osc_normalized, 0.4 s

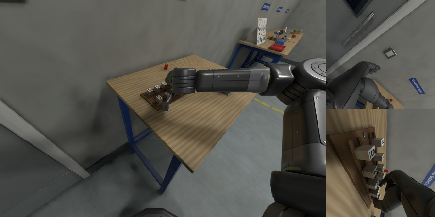R 593 -316 43, 28 -73 -63, 94 35 0, 23, tips 16 21 124, 15 73 125, 6 44 74, -10 40 66, -22 39 60. L 416 148 349, 64 -76 -5, -73 -63 25, 96, tips 15 12 123, 21 -106 124, 4 -106 125, -13 -107 122, -28 -104 102. Base. Camera 204 -35 350, 62 -33 -71, -38 -92 10

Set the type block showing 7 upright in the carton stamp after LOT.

[0.001, 0.000, -0.010, 0.000, 0.000, 0.000, 0.70, -0.005, 0.033, 0.000, -0.005, -0.029, 0.000, 0.000, 0.000, 0.000, 0.000, 0.000, 0.000, 0.000, 0.000, 0.000, -0.002, -0.001, 0.001, 0.000, 0.000, 0.000, -1.00, 0.000, 0.000, 0.000, 0.000, 0.000, 0.000, 0.000, 0.000, 0.000, 0.000, 0.000, 0.000, 0.000, 0.000, 0.000, 0.000, 0.000, 0.000]
